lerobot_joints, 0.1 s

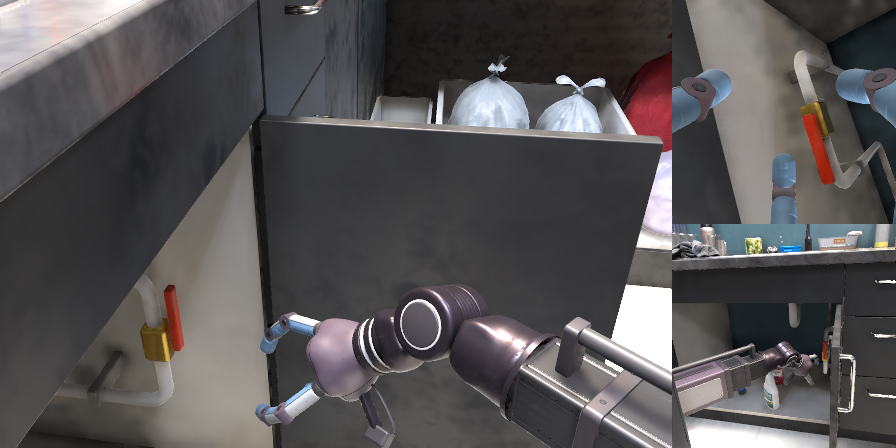R joints 70 43 43 23 -45 -68, 356 -634 445, 50 -57 -65, 80 2 60, 73, tips 0 -45 147, 39 22 147, -39 22 147. Torso joints 125. Camera 502 -68 1005, -31 -81 -51, -93 36 -1
{"j1.pos": 69.7, "j2.pos": 43.4, "j3.pos": 43.5, "j4.pos": 22.7, "j5.pos": -44.9, "j6.pos": -68.5, "grip.pos": 52, "thumb_x.pos": 0.0, "thumb_y.pos": -44.9, "thumb_z.pos": 146.6, "index_x.pos": 38.7, "index_y.pos": 22.3, "index_z.pos": 146.9, "middle_x.pos": -38.7, "middle_y.pos": 22.3, "middle_z.pos": 146.9, "t1.pos": 125.5}

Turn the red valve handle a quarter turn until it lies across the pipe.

{"j1.pos": 68.5, "j2.pos": 54.5, "j3.pos": 54.5, "j4.pos": 27.7, "j5.pos": -35.7, "j6.pos": -70.6, "grip.pos": 52, "thumb_x.pos": 0.0, "thumb_y.pos": -44.8, "thumb_z.pos": 146.7, "index_x.pos": 39.0, "index_y.pos": 22.5, "index_z.pos": 146.9, "middle_x.pos": -39.0, "middle_y.pos": 22.4, "middle_z.pos": 146.9, "t1.pos": 126.3}
